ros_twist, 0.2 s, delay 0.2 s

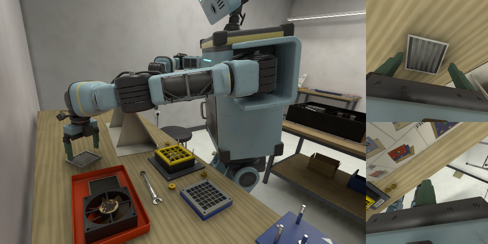R 330 -245 143, -2 7 -100, 11 -99 -7, 0. L 582 100 43, 0 0 -100, -47 -88 0, 104. Base. Camera 249 771 432, -7 -94 -34, -100 5 8

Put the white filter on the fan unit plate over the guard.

right_twist: {linear: {x: 0.000, y: 0.000, z: 0.000}, angular: {x: 0.00, y: 0.00, z: 0.00}}
right_gripper: {position: 0.000}
left_twist: {linear: {x: 0.005, y: 0.010, z: -0.046}, angular: {x: 0.00, y: 0.00, z: 0.00}}
left_gripper: {position: 0.104}
cmd_vel: {linear: {x: 0.000, y: 0.000}, angular: {z: 0.00}}
